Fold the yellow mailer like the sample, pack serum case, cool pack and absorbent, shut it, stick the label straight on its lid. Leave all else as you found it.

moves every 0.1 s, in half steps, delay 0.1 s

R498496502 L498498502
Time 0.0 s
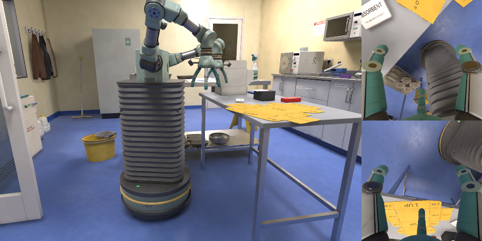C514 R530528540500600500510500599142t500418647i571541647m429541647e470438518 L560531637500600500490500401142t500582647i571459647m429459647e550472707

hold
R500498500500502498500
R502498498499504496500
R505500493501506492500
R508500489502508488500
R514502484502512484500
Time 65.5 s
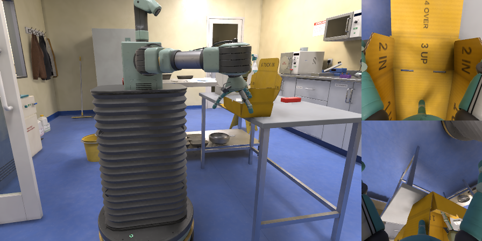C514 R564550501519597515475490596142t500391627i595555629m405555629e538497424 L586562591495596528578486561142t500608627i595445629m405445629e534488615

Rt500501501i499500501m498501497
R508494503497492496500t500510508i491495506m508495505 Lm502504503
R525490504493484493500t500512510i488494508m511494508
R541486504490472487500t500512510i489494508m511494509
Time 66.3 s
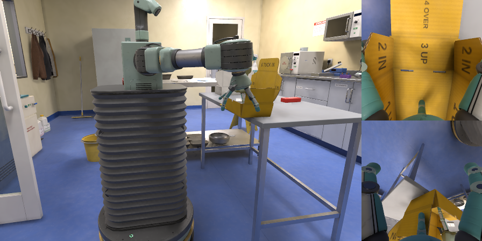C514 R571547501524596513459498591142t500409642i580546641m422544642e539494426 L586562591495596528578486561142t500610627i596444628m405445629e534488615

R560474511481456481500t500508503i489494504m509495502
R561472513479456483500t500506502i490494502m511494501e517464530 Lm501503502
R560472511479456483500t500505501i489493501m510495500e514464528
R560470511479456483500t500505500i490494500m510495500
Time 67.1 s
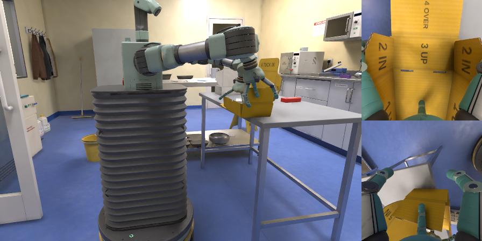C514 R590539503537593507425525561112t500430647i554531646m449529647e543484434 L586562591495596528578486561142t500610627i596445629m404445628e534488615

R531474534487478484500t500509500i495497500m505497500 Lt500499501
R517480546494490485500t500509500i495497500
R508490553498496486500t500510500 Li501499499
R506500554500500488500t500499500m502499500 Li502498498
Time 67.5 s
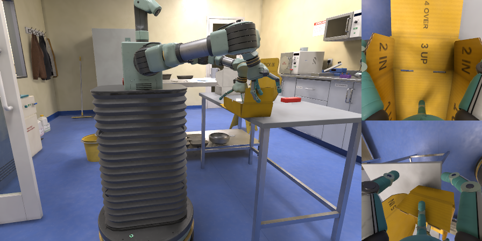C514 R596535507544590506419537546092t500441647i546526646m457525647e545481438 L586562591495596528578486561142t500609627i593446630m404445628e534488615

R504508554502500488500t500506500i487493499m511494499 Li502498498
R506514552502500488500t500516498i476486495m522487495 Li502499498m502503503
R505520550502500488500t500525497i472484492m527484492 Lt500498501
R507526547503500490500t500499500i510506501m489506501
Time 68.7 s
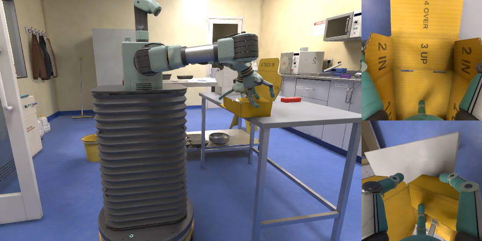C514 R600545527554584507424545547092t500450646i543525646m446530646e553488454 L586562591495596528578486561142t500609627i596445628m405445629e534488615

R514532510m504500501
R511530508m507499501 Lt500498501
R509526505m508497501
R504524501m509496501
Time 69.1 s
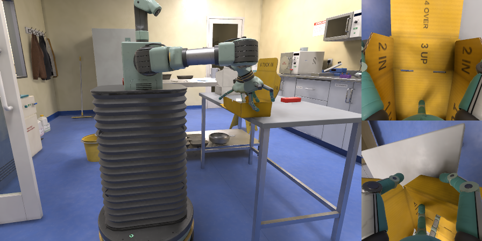C514 R602550529554584507424545547091t500450646i543525646m447531646e554492457 L586562591495596528578486561142t500610627i596445628m404445628e533488615

R502524500m509496501
R502522500m509496500
R502518500m508496500 Lt500499501
R502516500m507496500
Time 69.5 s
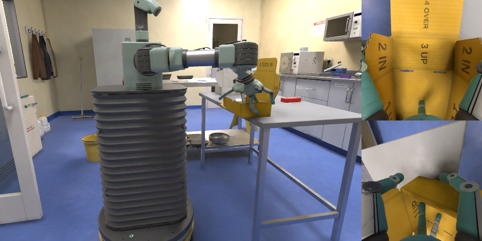C514 R602554529554584508424545547087t500450647i543525646m453528647e554494457 L586562591495596528578486561142t500609627i596445628m404445628e533488615

R502514500m506496500 Li499500501
R500512500
R500510502
R500508502 Li498501501
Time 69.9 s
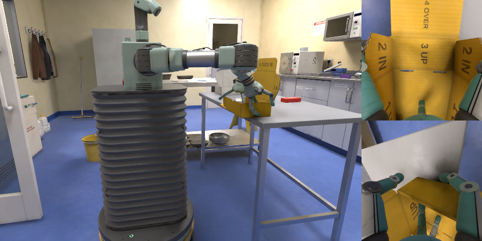C514 R603556529554584508424545547083t500450647i543525646m458524646e554496458 L586562591495596528578486561142t500609627i596444628m404445628e533488615

Rm503499501
Rm502500501 Li498501501
Rm502501501
Rm501502501 Li502499499
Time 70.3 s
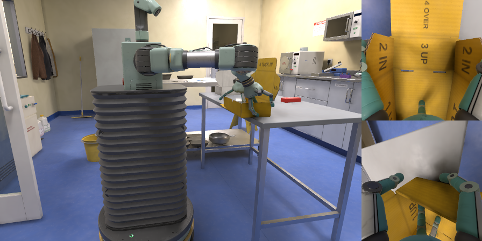C514 R603557530554584508424545547082t500450647i543525646m459523647e554496458 L586562591495596528578486561142t500609627i593446630m404445628e533488615

Li503499498
Rm501502500 Li502499498
Rm501502500
Rt500501500i499499500m502501500
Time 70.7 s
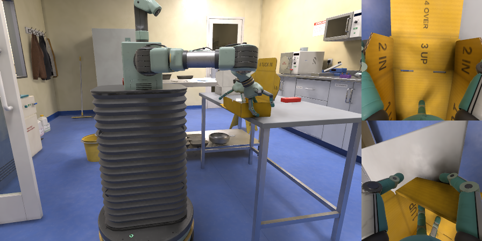C514 R603557530554584507424545547083t500450647i543525646m458524647e554496458 L586562591495596528578486561142t500609627i596445628m404445628e533488615

Rt500509500i492495500m501500500 Li501499499
R502502500t500512500i490494500
R502504500t500512500i490494500m501500500
R502506500t500512500i490494500m501500500 Li501499499
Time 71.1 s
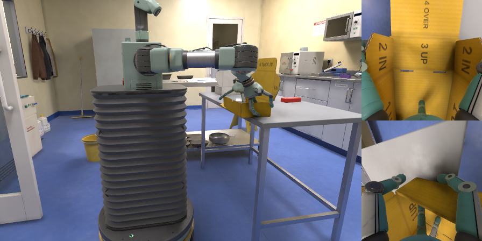C514 R603557530554584507424545547074t500457647i537521646m457524647e554496458 L586562591495596528578486561142t500609627i596445628m404445628e533488615

R502506500t500512500i490494500 Lm503503503
R504508499t500512500i490494500m501501500
Rt500512500i490494500m501501500
R504508499t500505500i490494500e503500506 Li499501501
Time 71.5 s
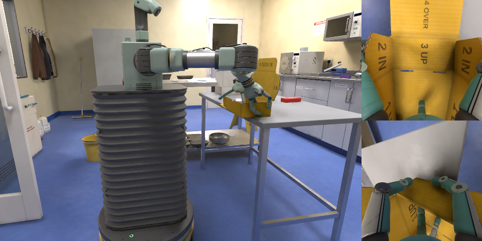C514 R603558530554584507424545547056t500472647i526515646m456524647e554497458 L586562591495596528578486561142t500609627i597444627m405445628e533488615

R502506500t500505500i496498500m501501500
R502506500t500504500i496498500 Li498501501m502504503
R502506500t500506498i494497497m509496500 Li499501501
R502506500
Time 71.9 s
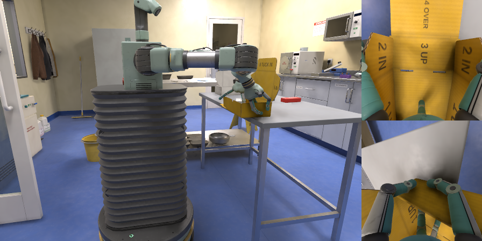C514 R603559530554584507424545547046t500480647i518510647m455525646e554497458 L586562591495596528578486561142t500609627i596445629m405445629e533488615

R502506500t500505498i494497497m510495499
R502506500m508496499
R502506500m507497499 Li500499500
R502506500t500502500i497499500
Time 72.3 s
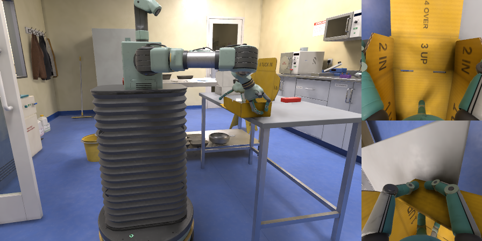C514 R603560530554584507424545547033t500486645i513507644m461522646e554497459 L586562591495596528578486561142t500609627i595445629m404445628e533488615

R504506499i497499500m506497500
R504506499
R502506502t500502499i496499499m506497499
R502506502t500503499i495498498m507497499 Li498501502
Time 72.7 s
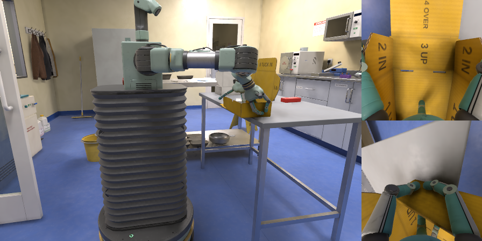C514 R604560530554584507424545547028t500487645i511506644m464520646e554498459 L586562591495596528578486561142t500609627i597444627m404445628e533488615

R502506502t500504499i494498498m507496499
R502506502t500505499i494498498m508496499 Li497502502
R502506502t500506498i493498497m508496498
Rt500506498i492497497m508495498
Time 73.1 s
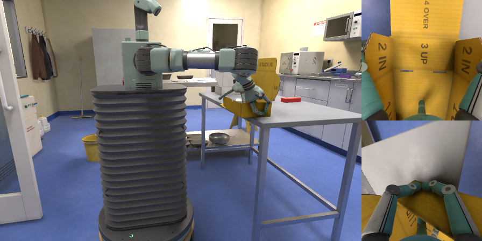C514 R604561530554584507424545547021t500490644i509503643m469518645e554498459 L586562591495596528578486561142t500609627i596444628m404445628e533488615

Rt500507497i491497496m508495498
Rt500508497i490496496m509494498
Rt500509496i489496494m510494497 Li503498498
Rt500510496i488495494m512493497 Li503498497
Rt500509496i489496495m510494497 Li503498497
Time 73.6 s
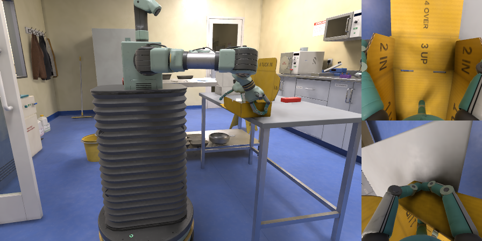C514 R604562530554584507424545547017t500492644i507502643m471517645e554499459 L586562591495596528578486561142t500609627i593446630m404445628e534488615

Rt500506498i492498497m507495499 Li501499499
Rt500503499i496500499m503498500
Rt500510494i488495492m512492496
R500500502t500515491i483492488m518489493
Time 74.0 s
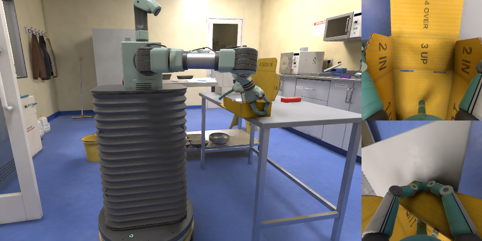C514 R604562530554584507424545547017t500492645i507502644m470517645e554499459 L586562591495596528578486561142t500609627i596444628m404445628e533488615

R500498502t500517490i481491487m520488492
R500494502i480490487m521488492
R501490504t500517490i480490486m520488492 Li499501501
R501484504i479489485m522487491
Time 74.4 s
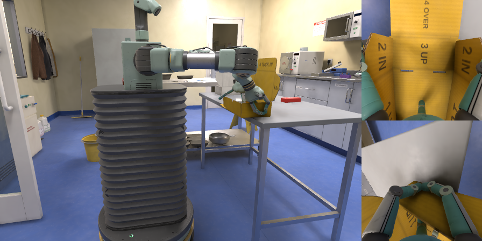C514 R604562529554584507424545547014t500493644i506502644m472516645e554499459 L586562591495596528578486561142t500609627i597444627m404445628e533488615

R501480504t500518489i478488483m523486490
R501476504t500519488i477488482m524485489 Li499501501
R499476504t500520488i476487481m525484488
Rt500520487i475486480m525483487
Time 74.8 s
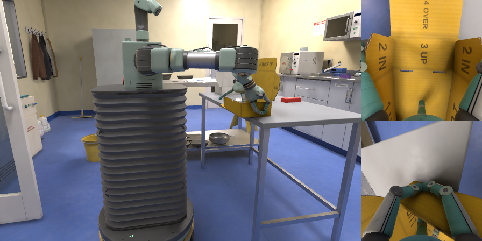C514 R604561529554584507424545547013t500494645i506503644m473517645e554498459 L586562591495596527578486561142t500609627i596445628m404444628e533488615

Rt500521486i474485479m525483486 L494522501
Rt500522486i473484478m524483486
Rt500521487i474485480m520486489
Rt500519488i476486481m515489491
